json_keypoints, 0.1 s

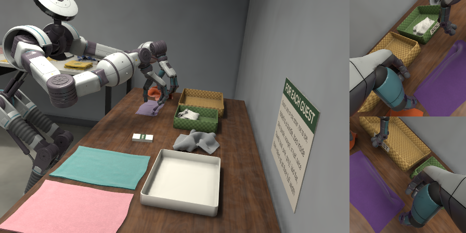R 770 -129 888, -13 -5 -99, 93 35 -14, 54, tips 21 21 153, 30 95 154, 6 95 155. L 793 116 891, -13 4 -99, -92 37 14, 54, tips 21 -21 153, 30 -95 155, 6 -96 154. Base. Camera 1075 -1801 1402, -10 94 -33, 99 14 9
{"right": {"points": [785.6, -123.4, 1006.6, 735.3, -142.0, 893.0, 803.9, -116.1, 882.6], "thumb": [21.2, 20.9, 153.4], "index": [30.1, 95.4, 154.4], "middle": [5.7, 95.3, 154.5]}, "left": {"points": [809.4, 110.6, 1010.3, 759.3, 129.1, 896.6, 827.5, 101.9, 886.3], "thumb": [21.4, -20.8, 153.3], "index": [29.5, -95.2, 154.7], "middle": [6.0, -95.6, 154.3]}, "base": [0.0, 0.0, 0.000]}

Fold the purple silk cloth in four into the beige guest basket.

{"right": {"points": [773.7, -126.0, 1014.2, 730.1, -145.9, 898.1, 797.4, -115.7, 891.3], "thumb": [21.4, 20.6, 153.4], "index": [30.1, 95.5, 154.4], "middle": [5.8, 94.9, 154.4]}, "left": {"points": [801.0, 110.2, 1017.9, 758.2, 130.4, 901.5, 825.3, 98.9, 895.1], "thumb": [21.5, -21.0, 153.3], "index": [29.5, -95.3, 154.7], "middle": [6.0, -95.5, 154.3]}, "base": [0.0, -0.2, 0.000]}
